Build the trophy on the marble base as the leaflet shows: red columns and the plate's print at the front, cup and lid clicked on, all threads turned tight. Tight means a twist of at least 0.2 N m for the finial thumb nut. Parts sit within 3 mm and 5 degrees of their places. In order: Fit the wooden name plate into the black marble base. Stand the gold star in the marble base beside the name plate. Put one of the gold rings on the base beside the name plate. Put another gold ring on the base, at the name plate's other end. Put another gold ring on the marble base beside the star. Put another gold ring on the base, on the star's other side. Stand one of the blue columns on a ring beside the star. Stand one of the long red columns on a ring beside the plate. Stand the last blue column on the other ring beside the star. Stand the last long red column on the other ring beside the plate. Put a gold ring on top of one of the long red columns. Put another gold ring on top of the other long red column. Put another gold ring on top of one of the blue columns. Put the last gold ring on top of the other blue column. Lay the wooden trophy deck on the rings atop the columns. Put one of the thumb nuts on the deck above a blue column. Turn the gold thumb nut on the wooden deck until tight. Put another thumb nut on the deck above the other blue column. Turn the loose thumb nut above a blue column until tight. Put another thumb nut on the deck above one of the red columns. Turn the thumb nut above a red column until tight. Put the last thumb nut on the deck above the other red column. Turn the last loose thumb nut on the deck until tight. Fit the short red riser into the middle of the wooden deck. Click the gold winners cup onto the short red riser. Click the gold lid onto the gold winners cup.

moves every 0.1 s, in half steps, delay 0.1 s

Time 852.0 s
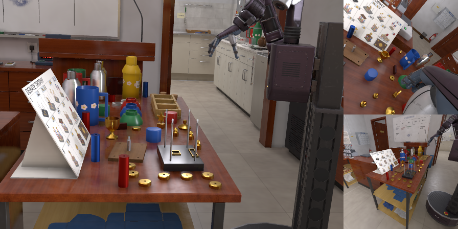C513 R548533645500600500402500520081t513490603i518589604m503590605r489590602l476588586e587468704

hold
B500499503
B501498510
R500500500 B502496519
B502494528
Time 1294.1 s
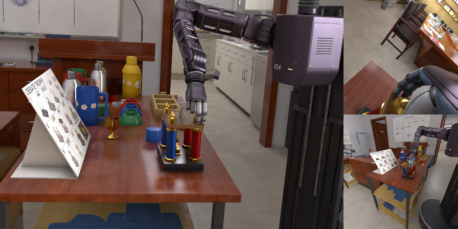C513 R523577568500600501508500400028t512518605i521559605m505559604r491535548l482534543e511496645

R495496497498468502500l500500505e497518505
R502500502500466500500r500500502
R502500502502466500500
R504500499500466500500t500501500r500500502
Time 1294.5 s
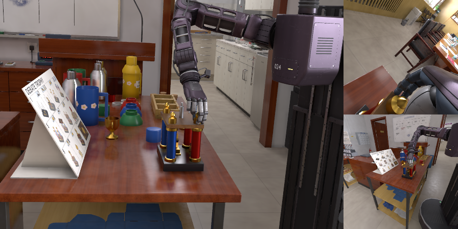C513 R522576568500600500537500407029t512518605i520560605m505560605r492534553l482533549e511495643

R504500497500456500500r500500502
R502500500500428500500e493550483
R502500500500402500500t500505500i500496501m501495500l500500501
R504498499500388500500t500505500r500500501
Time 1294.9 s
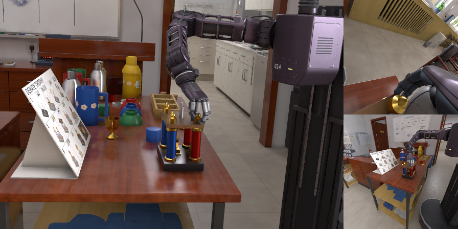C513 R522576568500600500572500430028t512519605i520559605m505560605r492534555l482533549e509505644

R504498499500398500500t500505500i500495500m500494500e496524427
R504498497500440500500t500503499i499498499m500498499
R504500499502490502500t501511497i499495499m500495498r500500498l501500498
R502500500502548502500t501520493i499492497m500493496
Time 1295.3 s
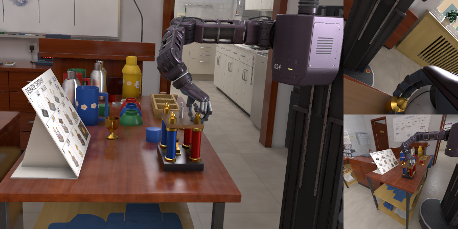C513 R522576568501600499598499480021t513521605i520555605m505555605r492534555l482533550e508511631

R502500500500588502500t501521493r500500497
R502500500500604502500t501514496i499496498m499495498l501500498e507464568
R502498498500600500500m499494498r500500498
R501498496498580500500t502515495i499494498m499492497r500500498l500500498e509442525
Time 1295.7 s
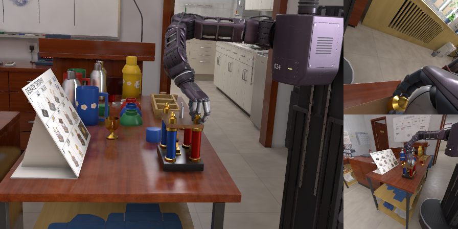C513 R522576568500600501568501427018t512524604i520554605m505556605r492534552l483533547e509508642

R501498496498564500500t502517494i499492498r500500498l500500498
R501500496500558500500t501519494m500491497r500500498l500500498
R502500498500550500500r500500498e513412455
R502498500500536500500m500492497r500501498l500500498e509450474
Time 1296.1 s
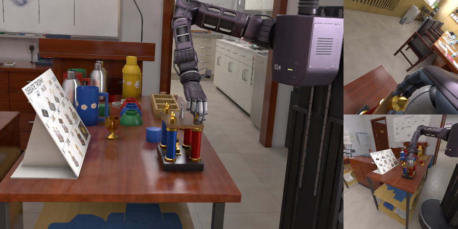C513 R522577568500600500527500404018t513524604i520554605m505555605r492533550l482533545e511494642

R504498497500528498500l500501498
R502498498500526500500t502517494i499494498m500493497r500501499
R500498498500526500500t503520493m500492497r500501499
R500498498500524502500t503517494m499492497l500501499
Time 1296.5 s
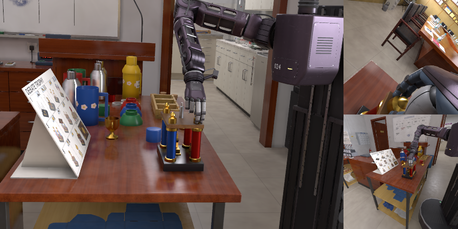C513 R522576568500600500507500400018t511524604i520553605m506555605r492535548l482534543e511493643

R502498498500524502500t502512497i499496499m499494498
R502500498500524500500r499501499
R500500498500526500500t503516495i498494498m500493497
R500500498500548500500
